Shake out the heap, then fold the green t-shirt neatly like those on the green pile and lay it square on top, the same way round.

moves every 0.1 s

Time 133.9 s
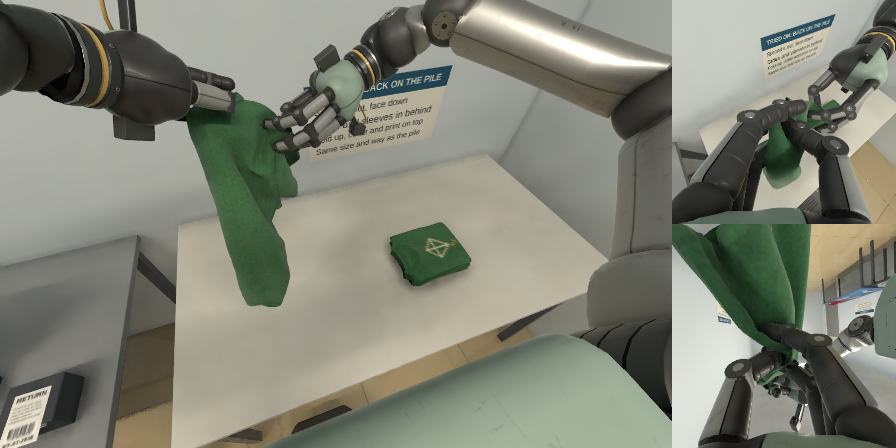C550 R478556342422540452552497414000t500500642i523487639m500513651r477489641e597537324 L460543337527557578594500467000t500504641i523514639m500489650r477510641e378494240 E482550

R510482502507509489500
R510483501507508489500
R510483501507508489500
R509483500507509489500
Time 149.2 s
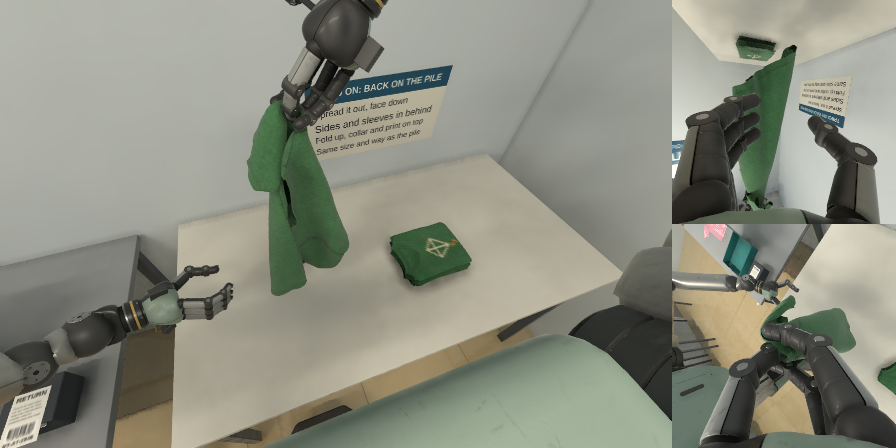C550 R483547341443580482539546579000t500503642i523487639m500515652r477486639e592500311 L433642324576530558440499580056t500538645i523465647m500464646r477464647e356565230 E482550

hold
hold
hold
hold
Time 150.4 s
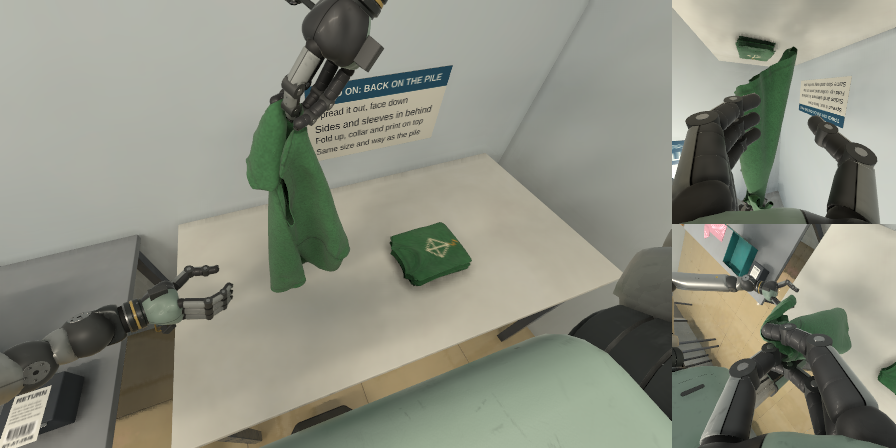C550 R483546341443580482540547579000t500504642i523487639m500516652r477486639e592500311 L433642324576530558440499580056t500538645i523465647m500464646r477464647e356565230 E482550

hold
hold
hold
Rt500519487
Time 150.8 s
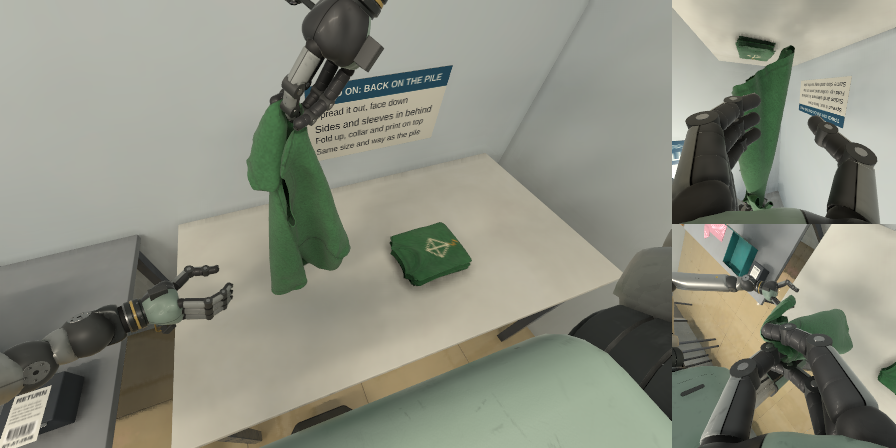C550 R483546341443580482540547579000t500503642i523487639m500516652r477486639e592500311 L433642324576530558440499580056t500538645i523465647m500464646r477464647e356565230 E482550

hold
hold
hold
hold
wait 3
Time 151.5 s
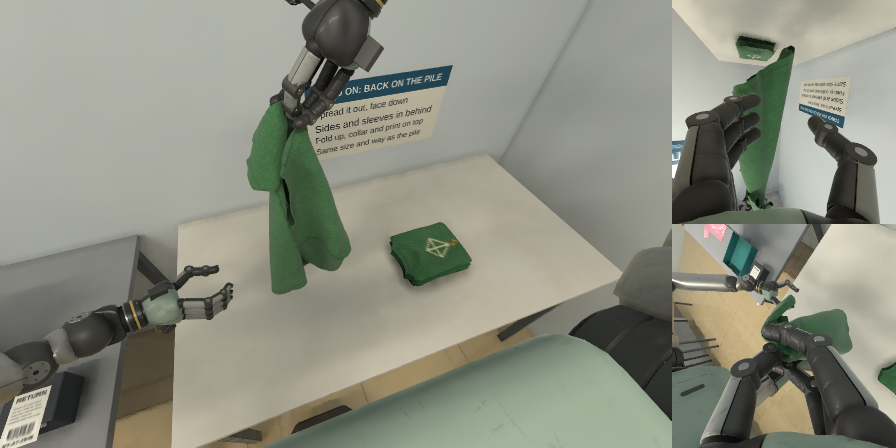C550 R483546341443580482540547579000t500505642i523487639m500516652r477486639e592500311 L433642324576530558440499580056t500538645i523465647m500464646r477464647e356565230 E482550

hold
hold
hold
hold
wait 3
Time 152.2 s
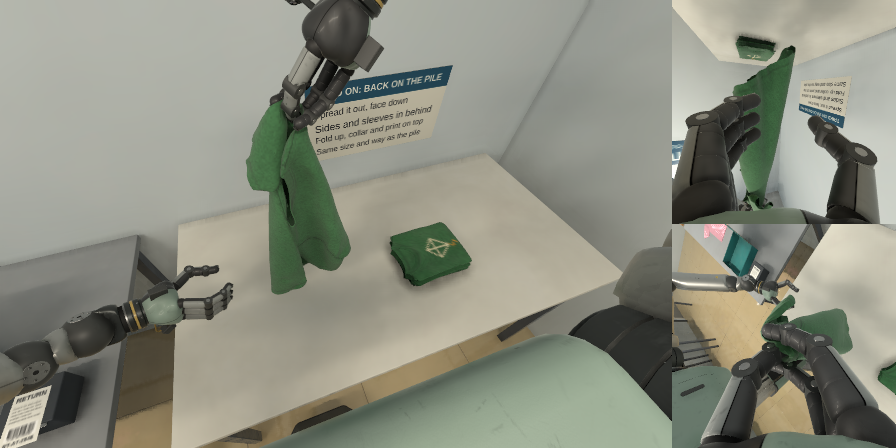C550 R483546341443580482540547579000t500505642i523487639m500517652r477486639e592500311 L433642324576530558440499580056t500538645i523465647m500464646r477464647e356565230 E482550

hold
hold
hold
hold
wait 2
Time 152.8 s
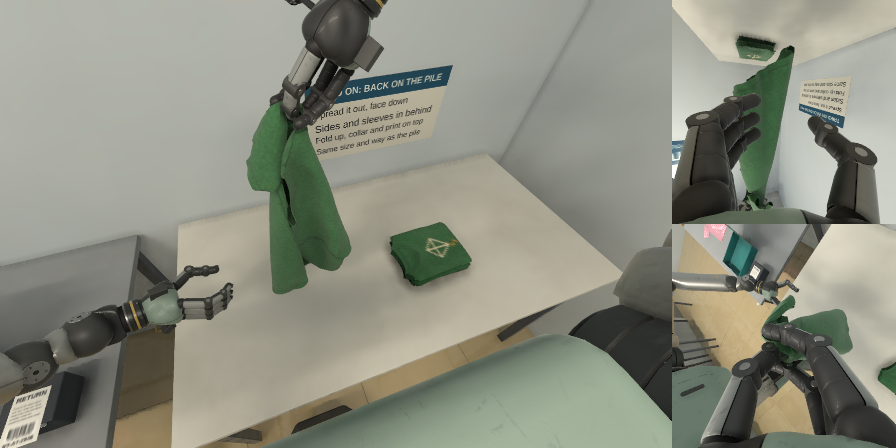C550 R483546341443580482540547579000t500504642i523487639m500516652r477486639e592500311 L433642324576530558440499580056t500538645i523465647m500464646r477464647e356565230 E482550

hold
hold
R501493499 L504503496502499498500t500498500i500502500m500502500r500502500
R501486499 L507506492505498496500t500495500i500504500m500505500r500505500
R501478498 L511509488507497493500
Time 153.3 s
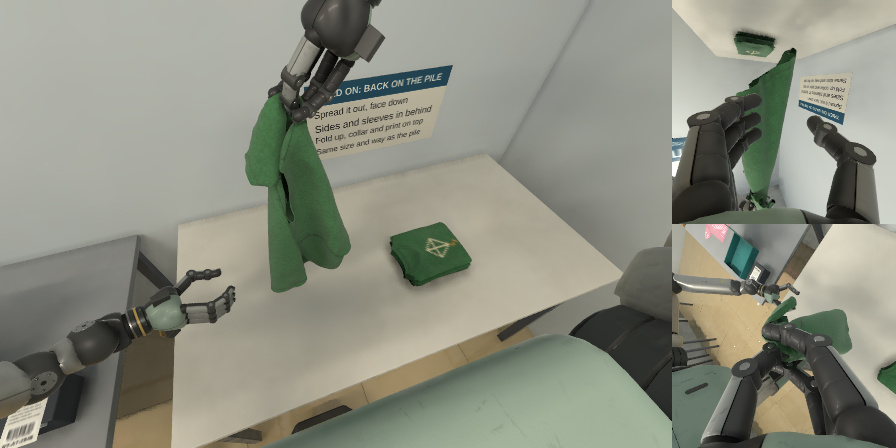C550 R483544341443580481539547579000t500505642i523487639m500517652r477486639e592499310 L434643322576526560439498579053t500537645i523466647m500465646r477466647e356567230 E482550

R501473498 L515510486509495491500t500499500i500501500m500500501r500501500
R501473498 L518511486511494490500t500493499i500504499m500503500r500503499
R501475499e492486492 L519511488511494490500t500499500i500501500m500501500r500501500
R502478499 L521510490511495490500t500496500i500502500m500503500r500502500
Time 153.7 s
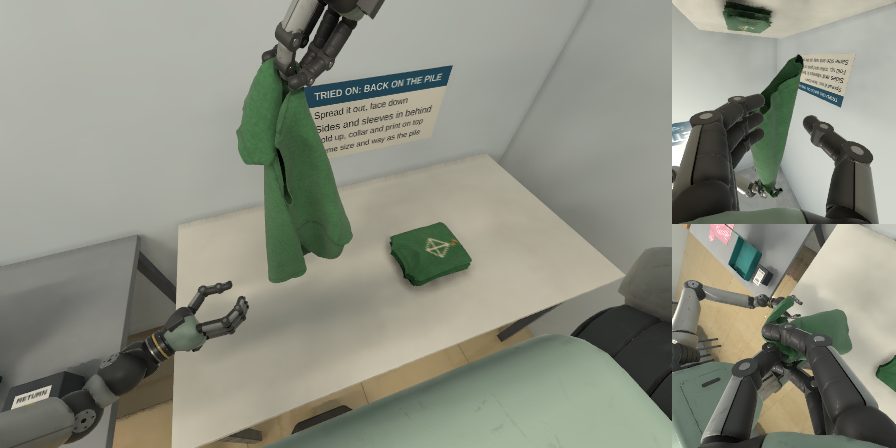C550 R483532341443580482539547579000t500504642i523487639m500517652r477486639e589494308 L442648317573503568432497573045t500532645i523470646m500469647r477469646e360580231 E482550

R502480499 L523508492511495490500t500500501i500500501m500501500
R501484499 L523506495511495490500
R501486499 L523504498511494490500t500501500
R501489499 L524503499509495491500r500499500
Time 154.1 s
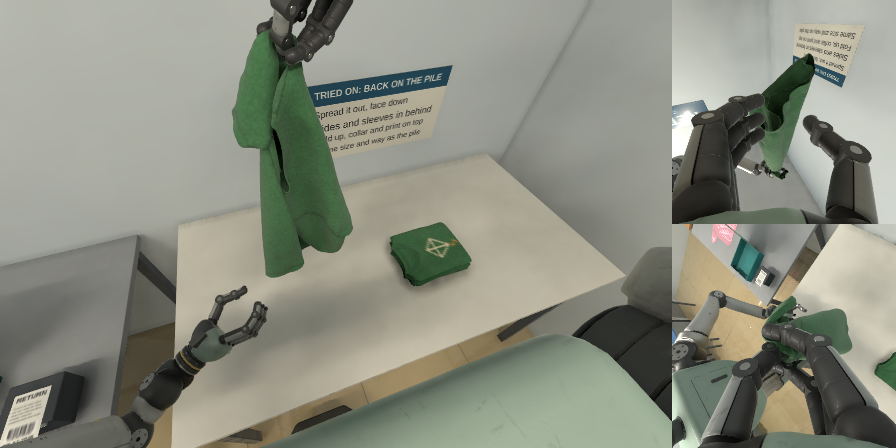C550 R483525341443580482539547579000t500504642i523487639m500517652r477486639e587491305 L451650316566481572426497567045t500532645i523470647m500469647r477470646e370598233 E482550

R501491499 L525501501508496492500i500500499
R501492499 L528500503508496492500e532533509
R501493499 L532501505508496492500e536534510
R501494499 L535501507508496493500e540534506
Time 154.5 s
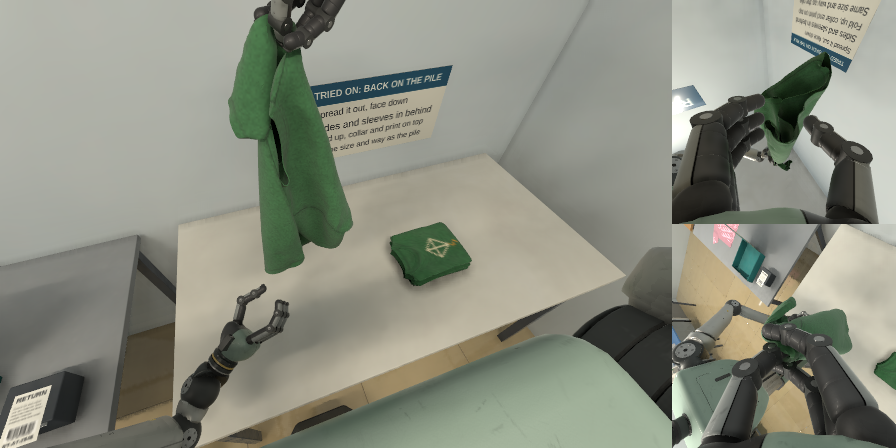C550 R483522341443580481539547579000t500505642i523487639m500517652r477486639e585489304 L462650317560467573422498563045t500532645i523470646m500469647r477469646e384613236 E482550

R501496498 L534501508507496493500e542532499
R501497498 L529501507506497494500e538526498
L521500505504497496500e528518498
L512499502e516510498
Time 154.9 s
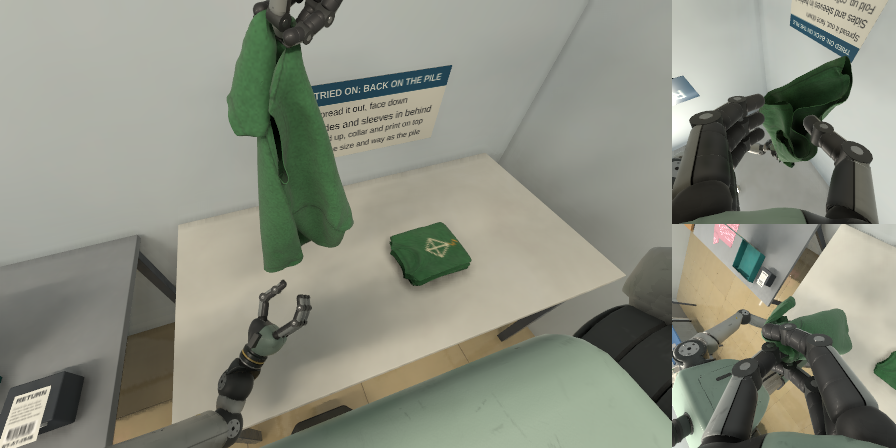C550 R483521341443580481539547579000t500504642i523487639m500517652r477486639e585488304 L474650320552455572419500558045t500532645i523470646m500469647r477469646e399624235 E482550

hold
L499500499
hold
hold
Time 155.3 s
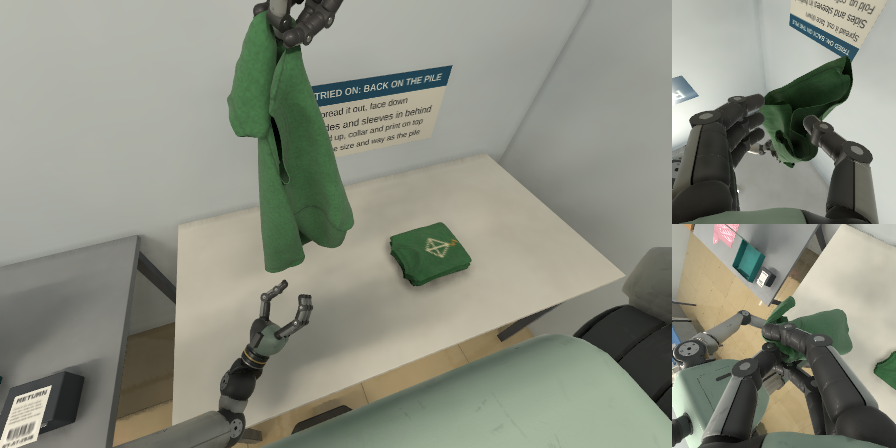C550 R483522341443580481539547579000t500505642i523487639m500517652r477486639e585488304 L475650320552455573419500558045t500532645i523470646m500469647r477469646e400625235 E482550

hold
hold
hold
hold
hold
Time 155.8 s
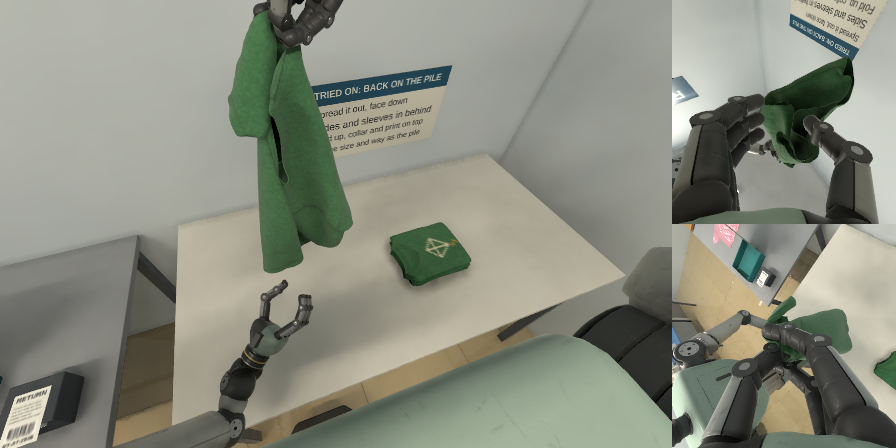C550 R483522341443580481539547579000t500505642i523487639m500517652r477486639e585488304 L475650320552455573419500558045t500532645i523470646m500469647r477469646e400625235 E482550

hold
hold
hold
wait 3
L500497499501502498500
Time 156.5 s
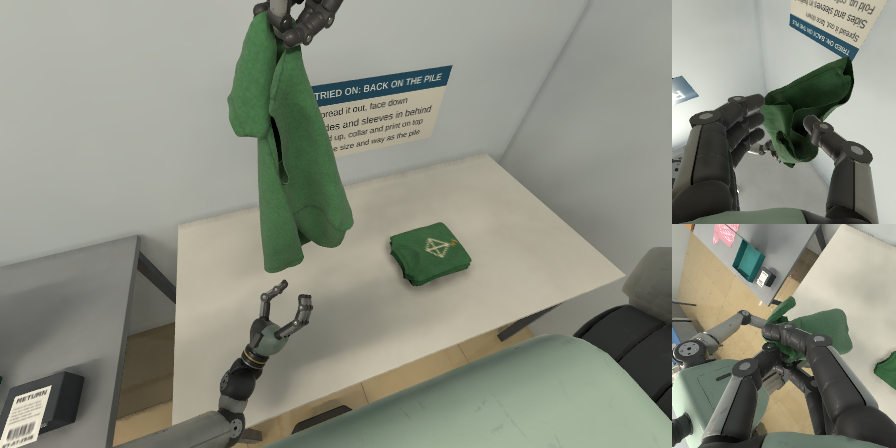C550 R483522341443580481539547579000t500505642i523487639m500517652r477486639e585488304 L475650320552455573419500558045t500532645i523470646m500469647r477469646e400625235 E482550

L500494499501503495500
L500491499501504493500
L500488498502505491500e508506493
L500487498503506490500e510507493
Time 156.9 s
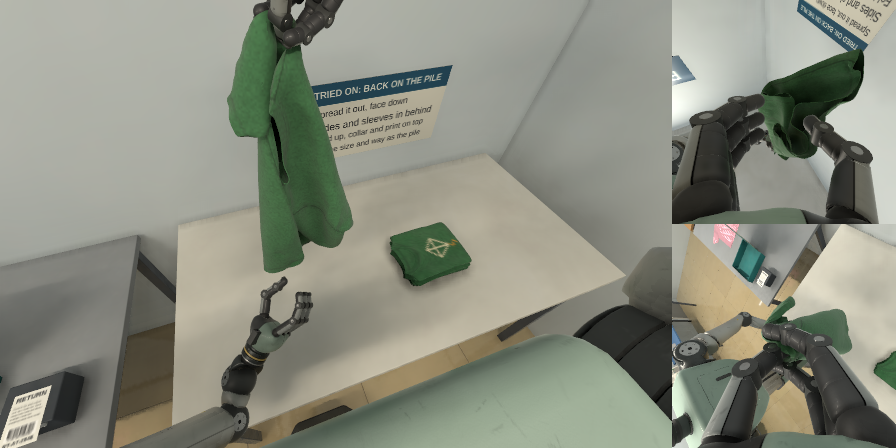C550 R483522341443580481539547579000t500505642i523487639m500517652r477486639e585488304 L474646320552449569423506563045t500532645i523470646m500469647r477469646e402626234 E482550

L500488498502506491500e511506497
L500487499502506491500e512505499
L500487499503506490500e513506499
L501487499503506490500e514508496
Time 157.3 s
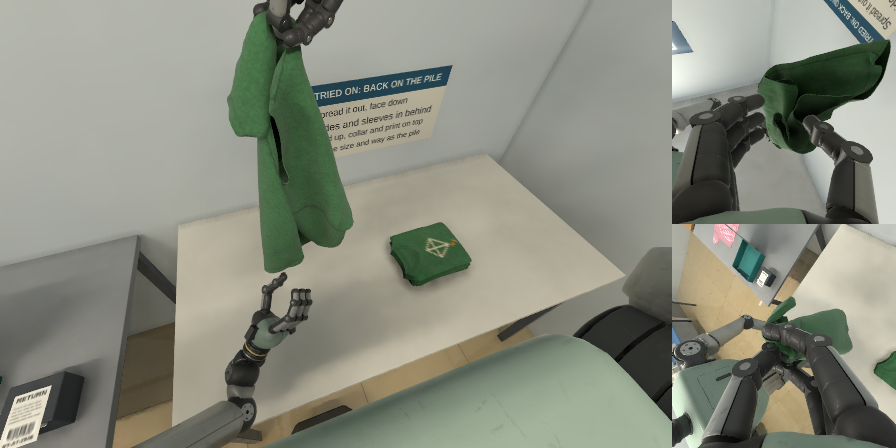C550 R483521341443580481539547579000t500504642i523487639m500517652r477486639e585488304 L474640320549438561431516571045t500532645i523470646m500469647r477469646e407628232 E482550

L501487499502506490500e514507493
L500487498502505490500
L500488498502505491500
L500490499502505493500
